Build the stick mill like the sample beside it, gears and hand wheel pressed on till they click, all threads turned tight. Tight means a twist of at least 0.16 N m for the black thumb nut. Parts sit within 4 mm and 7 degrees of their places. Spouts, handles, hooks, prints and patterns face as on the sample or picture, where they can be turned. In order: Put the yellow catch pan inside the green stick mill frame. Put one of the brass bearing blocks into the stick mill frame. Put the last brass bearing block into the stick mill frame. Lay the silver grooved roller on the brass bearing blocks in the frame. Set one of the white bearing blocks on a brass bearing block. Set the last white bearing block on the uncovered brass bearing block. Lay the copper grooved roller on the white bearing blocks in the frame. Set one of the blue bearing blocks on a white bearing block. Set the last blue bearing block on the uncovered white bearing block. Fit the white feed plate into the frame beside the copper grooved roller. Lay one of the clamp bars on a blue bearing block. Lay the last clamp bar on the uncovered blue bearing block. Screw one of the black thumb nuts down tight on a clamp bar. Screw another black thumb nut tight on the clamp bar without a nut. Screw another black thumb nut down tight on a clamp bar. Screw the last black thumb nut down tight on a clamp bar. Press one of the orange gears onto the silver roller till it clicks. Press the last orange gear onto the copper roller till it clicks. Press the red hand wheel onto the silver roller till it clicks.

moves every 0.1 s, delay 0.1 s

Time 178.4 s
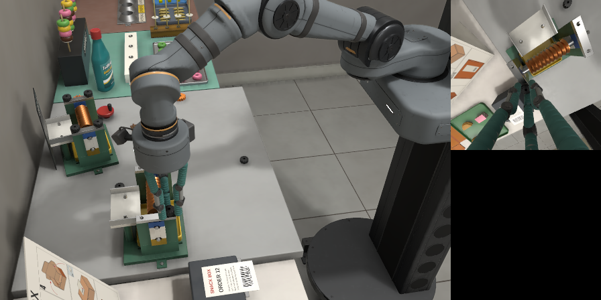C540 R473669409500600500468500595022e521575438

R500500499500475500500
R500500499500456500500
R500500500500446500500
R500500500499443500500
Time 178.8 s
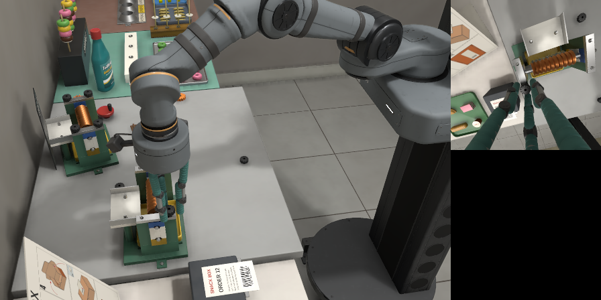C540 R473670410500600500437500577028e520575438

R500500500499444500500
R500500500500444500500
R500500499500443500500
R499500499500443500500
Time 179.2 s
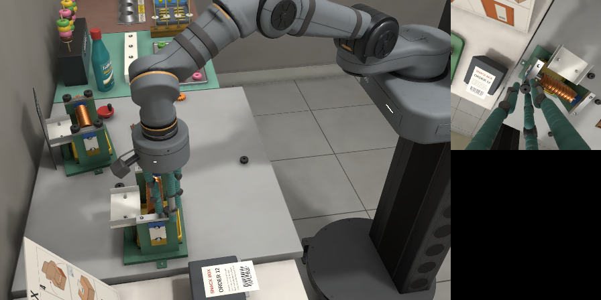C540 R473670410500600500400500503028e520576439

R499499500500444500500
R500500500499444500500
R500500500499444500500
R500500501500444500500
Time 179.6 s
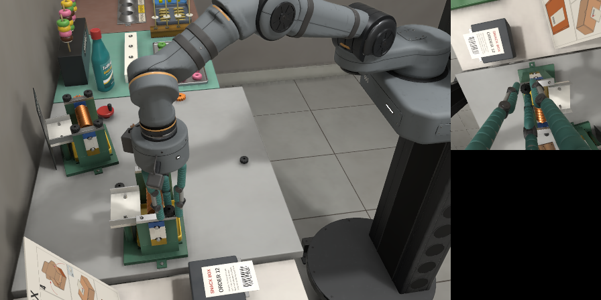C540 R473670409500600500432500426028e519577440

R500500500500443500500
R500501500500443500500
R500500500500444500500
R500500500500444500500
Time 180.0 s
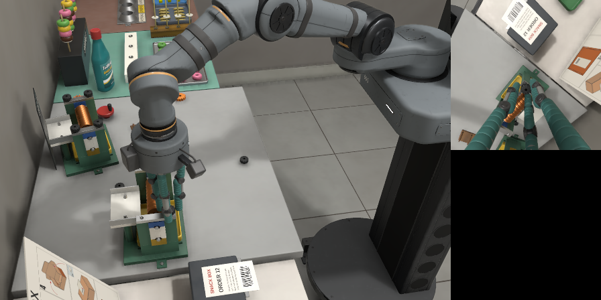C540 R473670409501600500501500400028e519578441

R500500500500443500500
R500500500500443500500
R500500500500444500500
R500500500500444500500
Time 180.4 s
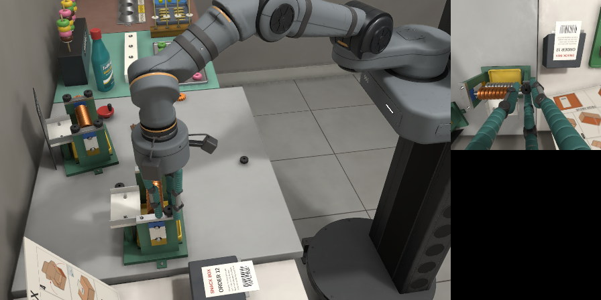C540 R473670409500600501583500444028e519578441

R500500500500443500500
R500500500500443500500
R500500500500444500500
R500500500500444500500
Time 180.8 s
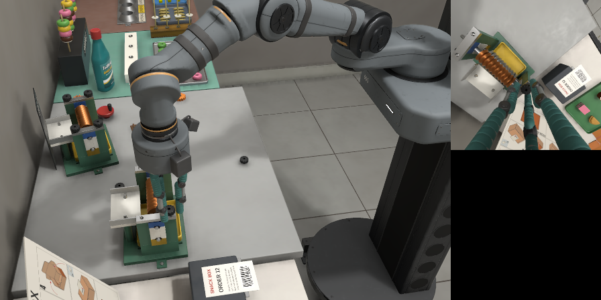C540 R473670409500600500597500525028e519578442

R500500500500443500500
R500500500500443500500
R500500500500444500500
R500500500500448500500
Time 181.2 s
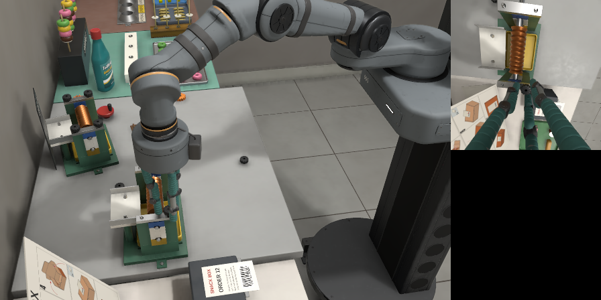C540 R473670410500600500553500585028e519579442

R500500500500467500500
hold
hold
R500500500500500500500
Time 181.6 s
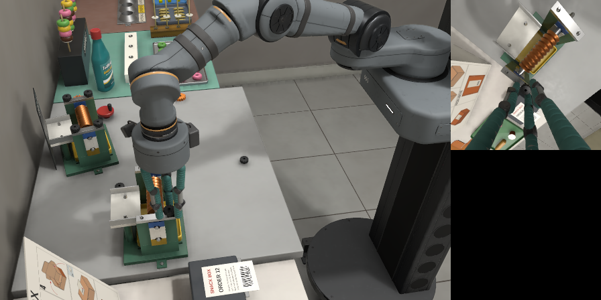C540 R473670410500600500495500600027e519579442

hold
hold
R500500500500501500491
R500500500500505500500
R500500500500524500500e500502502
